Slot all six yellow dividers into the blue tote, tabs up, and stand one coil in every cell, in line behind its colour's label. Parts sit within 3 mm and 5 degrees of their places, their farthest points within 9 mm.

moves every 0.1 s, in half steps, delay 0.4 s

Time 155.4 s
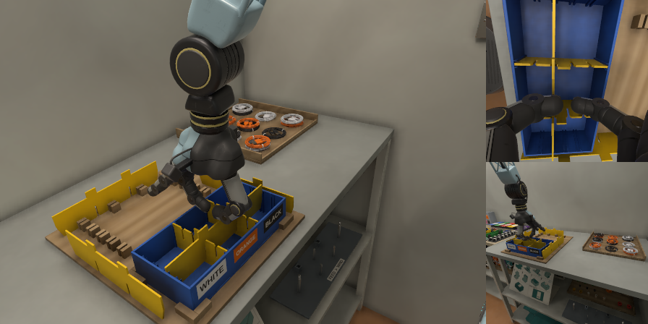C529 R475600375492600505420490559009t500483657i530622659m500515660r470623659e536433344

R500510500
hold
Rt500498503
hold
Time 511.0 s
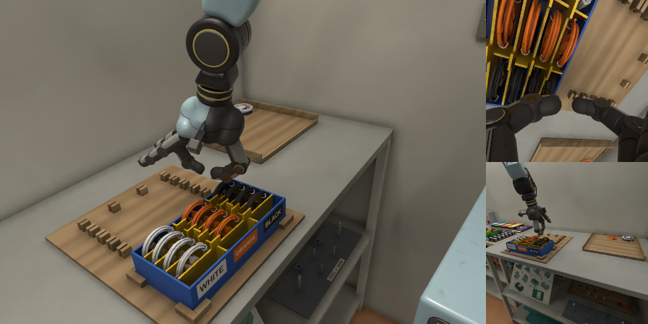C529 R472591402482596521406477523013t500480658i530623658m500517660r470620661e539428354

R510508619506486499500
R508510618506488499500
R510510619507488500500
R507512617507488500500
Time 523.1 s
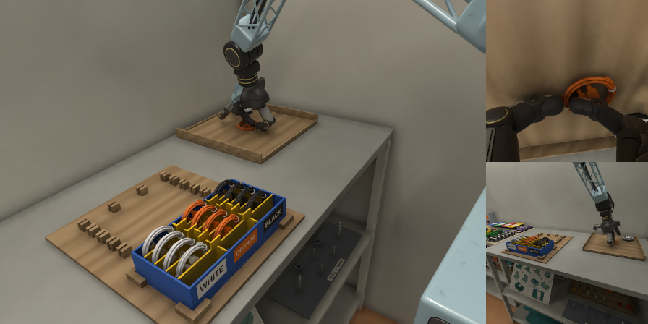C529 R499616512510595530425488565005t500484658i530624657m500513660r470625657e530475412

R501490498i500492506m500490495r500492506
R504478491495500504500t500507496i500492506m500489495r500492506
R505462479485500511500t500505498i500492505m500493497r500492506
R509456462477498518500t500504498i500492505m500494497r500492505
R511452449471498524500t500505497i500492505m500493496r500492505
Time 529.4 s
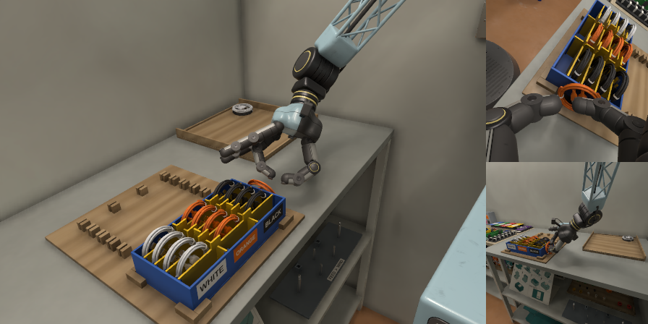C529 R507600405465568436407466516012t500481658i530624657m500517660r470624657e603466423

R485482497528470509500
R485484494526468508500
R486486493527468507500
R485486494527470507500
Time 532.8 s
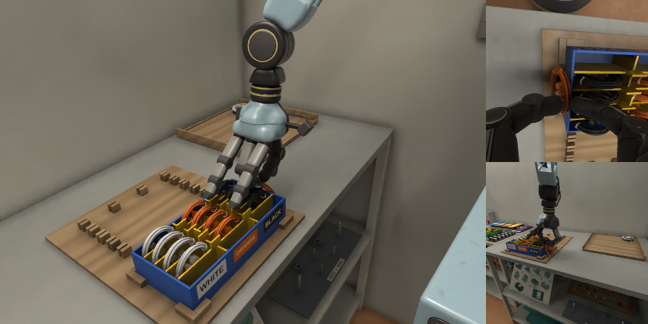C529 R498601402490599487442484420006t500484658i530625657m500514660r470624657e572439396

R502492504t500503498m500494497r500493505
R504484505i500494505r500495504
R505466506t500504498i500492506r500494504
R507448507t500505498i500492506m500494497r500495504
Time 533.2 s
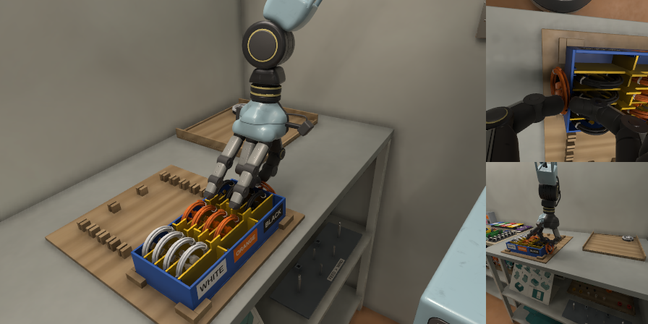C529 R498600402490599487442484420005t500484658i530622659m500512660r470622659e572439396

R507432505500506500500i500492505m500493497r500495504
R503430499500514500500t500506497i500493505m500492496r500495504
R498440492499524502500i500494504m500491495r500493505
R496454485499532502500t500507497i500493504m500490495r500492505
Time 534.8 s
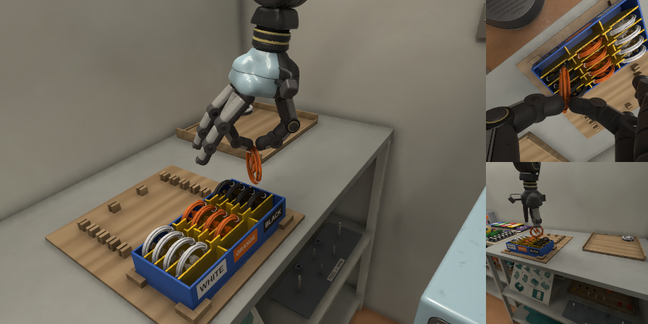C529 R495572386481598497404481480004t500485658i530599675m500512660r470595676e577418355

R489504453499540504500
R489506456499540502500
R489508460499540502500
R490512466499542502500
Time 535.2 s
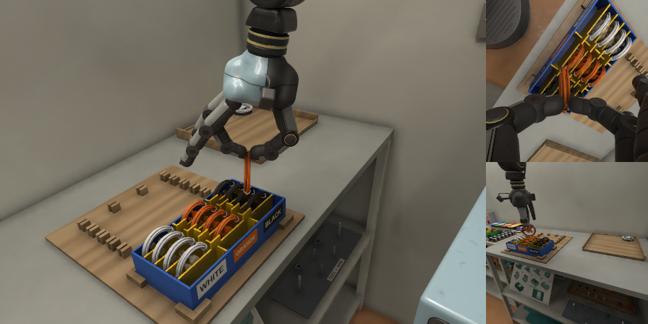C529 R492572376480598503402480508004t500485658i530599675m500512660r470595676e575415344

R495516472499542502500
R496520478499540502500
R494526484501532503500
R496530488501524503500
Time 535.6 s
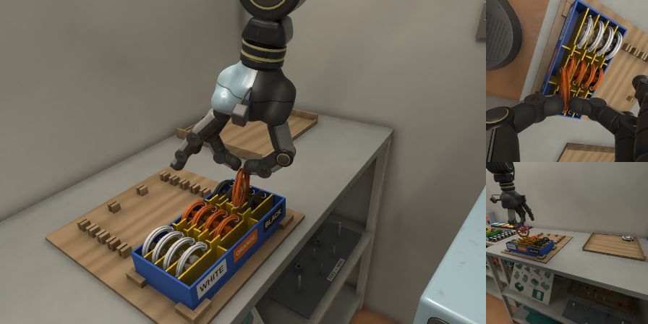C529 R490573368480598508409479535004t500485658i530599675m500512660r470595676e572415339

R499530494
R501524498500504500500
R503514499
R500506500
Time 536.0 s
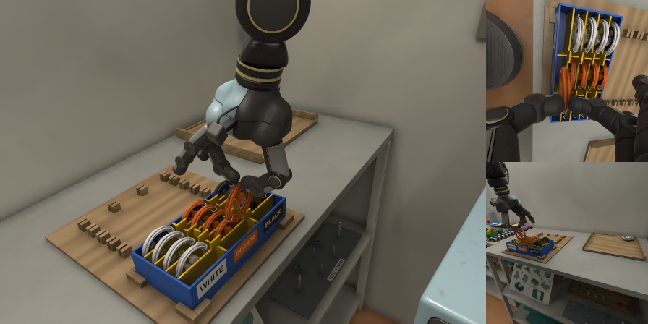C529 R489578364481597513420477555004t500485658i530599675m500512660r470595676e567416339

hold
R500498500500500500500
hold
R500500500
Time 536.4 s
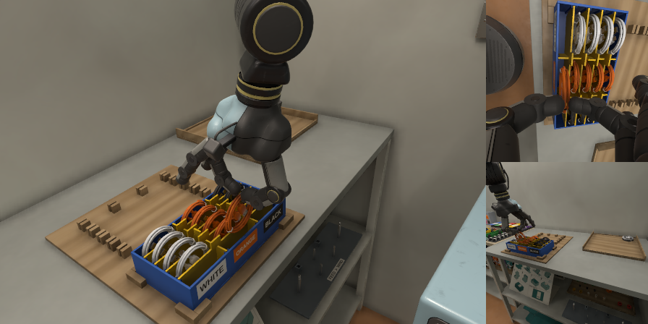C529 R489582364482597513421477557004t500485658i530599675m500512660r470595676e563417341

R498504503498502499500
R493508510496502495500
R492516511496502495500
R494522508
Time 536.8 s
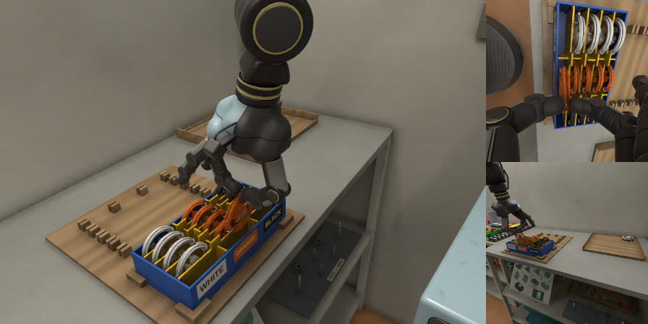C529 R489582364482597513421477557004t500485658i530599675m500512660r470595676e563417341

R498530503498500499500
R500538500
R500544500
R500546500
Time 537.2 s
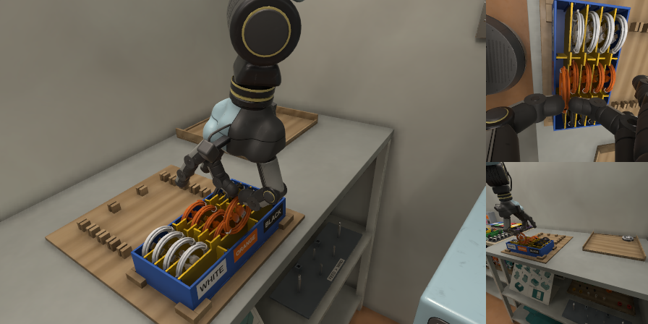C529 R488585366484598511421481559004t500485658i530599675m500512660r470595676e559419345

R501540498
R501534498
R500524500
R502516501
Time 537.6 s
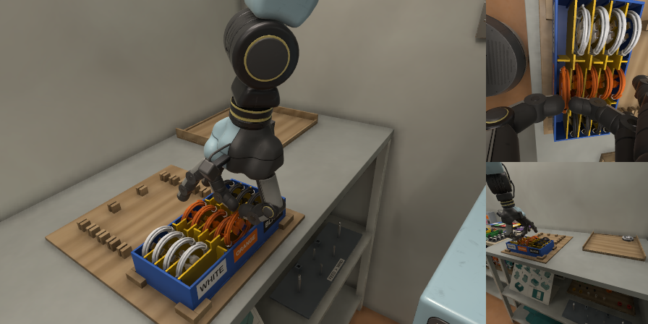C529 R488593366485598511421481559004t500485658i530599675m500512660r470595676e550422348

R502508501
hold
hold
hold
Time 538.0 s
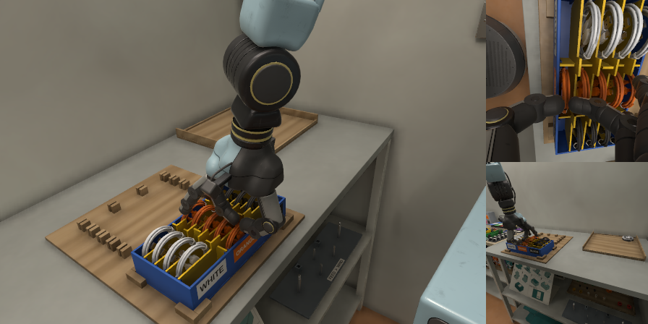C529 R488599366485598511421481558004t500485658i530599675m500512660r470595676e543424348

Rt500506497i500499500m500490495
Rt500502499m500497498
Rt500499500i500501500m500501500
Ri500501500
Rt500498500m500501500
Rt500498500m500502500
R500500500t500498500
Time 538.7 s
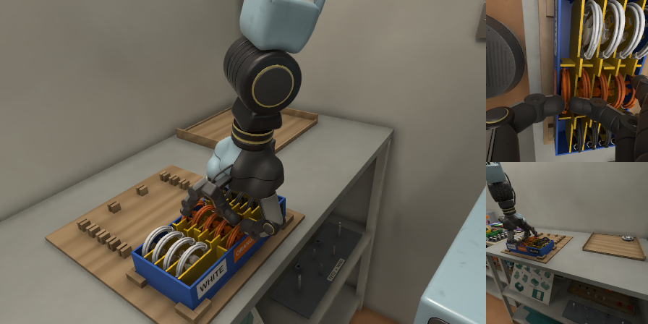C529 R488599365485598511421481558004t500485658i530598675m500513660r470595676e543424347

R500494500e509498508
R500486500500502500500t500500501i500511494r500512494
R502472508500506500500t500501500i500514491r500517491
R500462517499510502500t500499500i500513491m500502500r500517490
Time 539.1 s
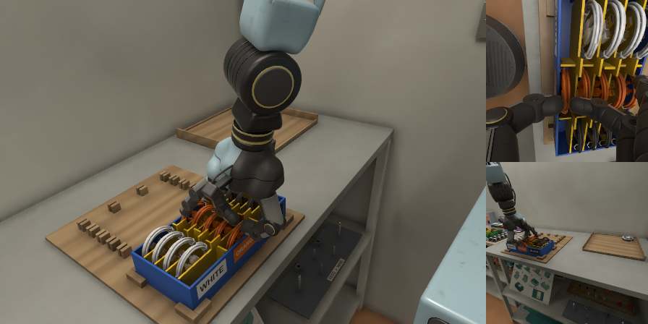C529 R488599366485598511421481558008t500483658i530599675m500514660r470595676e543425347

R499464540499522504500t500498500i500514489r500516489
R498474562498532506500t500498500i500515488m500502500r500513490
R497482581497536508500r500510492
R499486592497534508500r500506495
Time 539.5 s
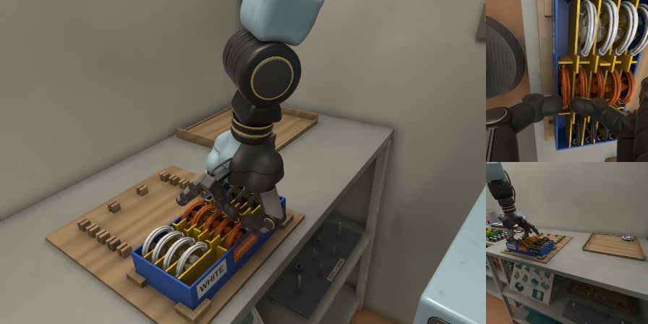C529 R488594367485598512423481561009t500483658i530609670m500515660r470610668e549422349

R500490605498532506500
R497494613499530504500i500505496
R497496620499528504500
R499498621499526504500i500503497
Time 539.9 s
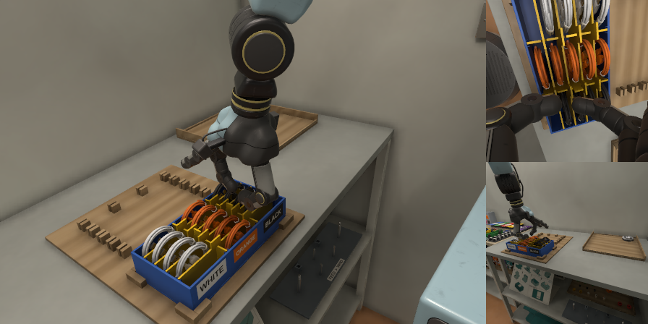C529 R488590382483598513440479578012t500481658i530621661m500517660r470623658e554422353

R499500621501524506500
R497504620501522506500
R497506620501522506500e504528564
R497504620499522504500
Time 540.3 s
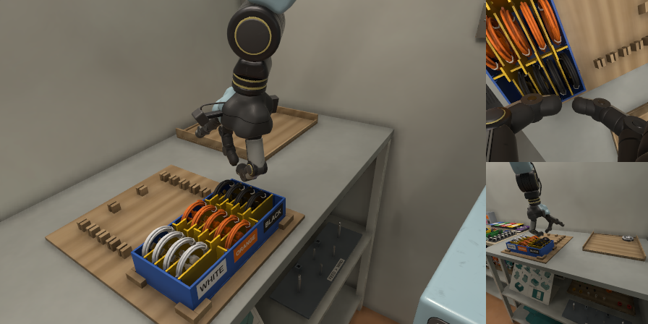C529 R487589405483597515458479588012t500481658i530624657m500517660r470624657e555425364

R497506620499522504500
R495506619501520506500
R498508618502520504500
R497508620501520503500
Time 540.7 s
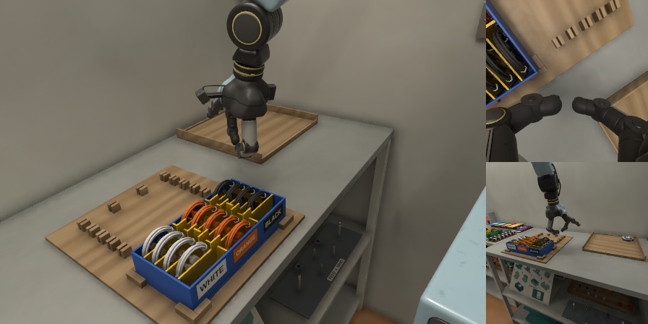C529 R486590430483597517473479594012t500481658i530625657m500517660r470624657e556431377

R497508620501520503500
R497510620501520506500
R498510618501520506500
R497510617501520506500
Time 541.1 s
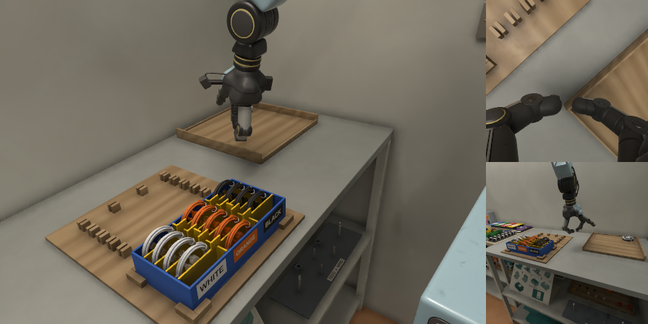C529 R486592454483597519487479597012t500481658i530625657m500517660r470624657e556438390

R494512617502520504500e494554557
R495512619502522504500e494558557
R497512620501522506500e491562555
R495514619501522506500e486566551
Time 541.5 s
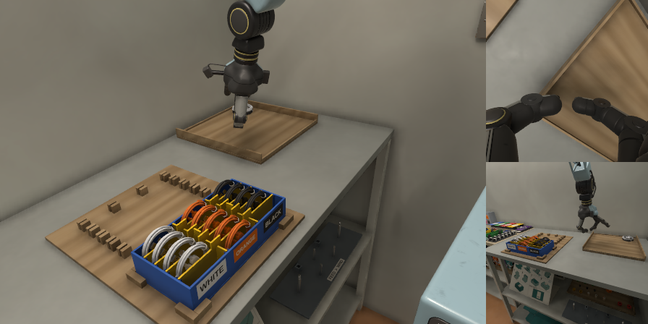C529 R485594478483596520502480598012t500481658i530625657m500517660r470624657e555448402

R497516617501524506500
R497516617501524506500
R495516619501526506500
R495518616501528506500
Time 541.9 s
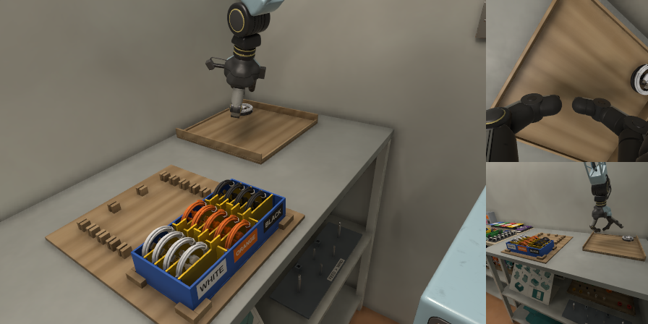C529 R484596502484596522517481597012t500481658i530625657m500517660r470624657e554461414

R494522613501532506500
R496522604501530506500
R496516580501524506500
R496510551502516504500
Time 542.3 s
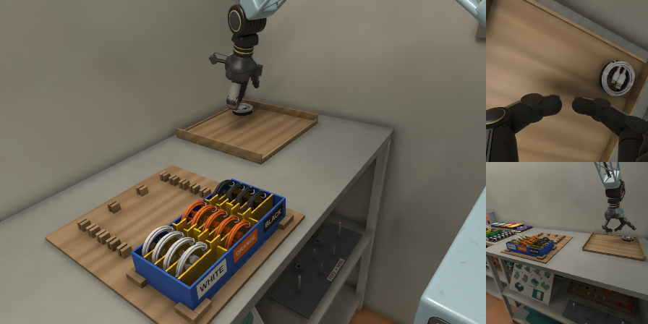C529 R484600526485596523535483592012t500481658i530625657m500517660r470624657e550479424

R497502525
hold
hold
hold
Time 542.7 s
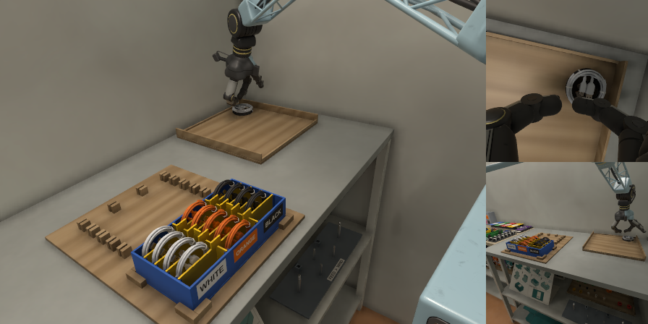C529 R483604543486596525551485585012t500481658i530625657m500517660r470624657e545496431

hold
hold
R500508500
R500518500
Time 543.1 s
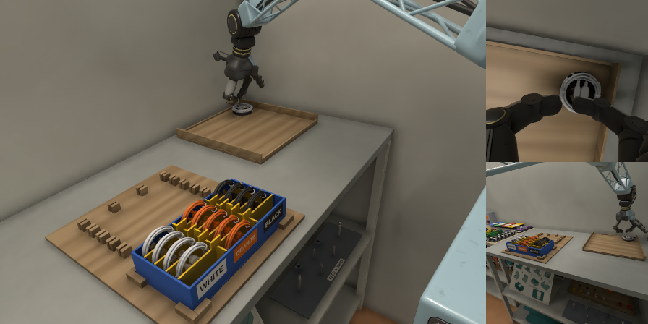C529 R483604544486596526552485584012t500481658i530625657m500517660r470624657e545497431

R499530502
R499536502
R498536499
R498532499
R500522500
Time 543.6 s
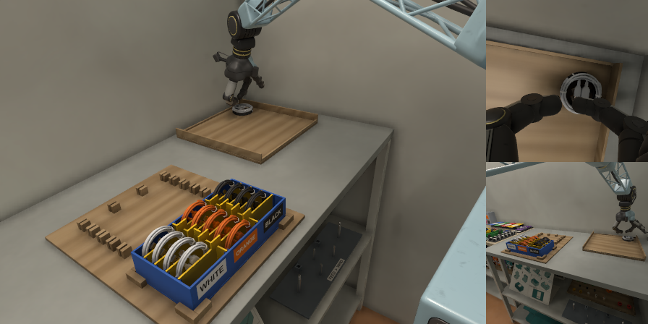C529 R483606544486595526552484584012t500481658i530625657m500517660r470624657e545499431

R500514500
hold
hold
hold
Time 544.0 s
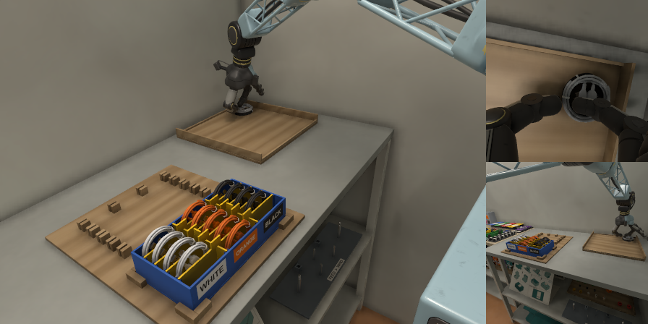C529 R483613545486596526552485584012t500481658i530625657m500517660r470624657e544503432

hold
Rt500504500m500497500
Rt500505500m500495500
Rt500505500
Rt500504500m500495500
Rt500501499i500499501m500498499
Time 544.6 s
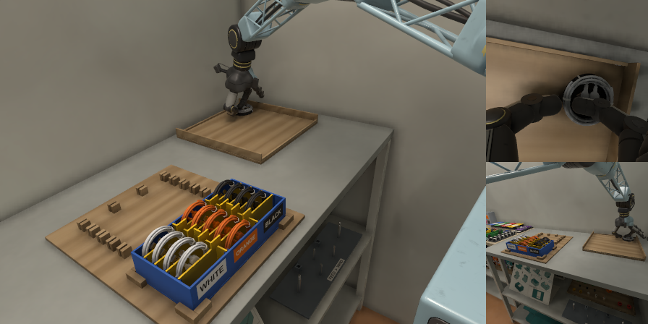C529 R483614544486595526552484584012t500481658i530625657m500516660r470624657e544503432

Rt500503497i500495505m500493496r500495504
Rt500505495i500493506m500489493r500493506
Rt500506495i500493506r500492506
R500496500t500506497i500492506m500491496r500492506
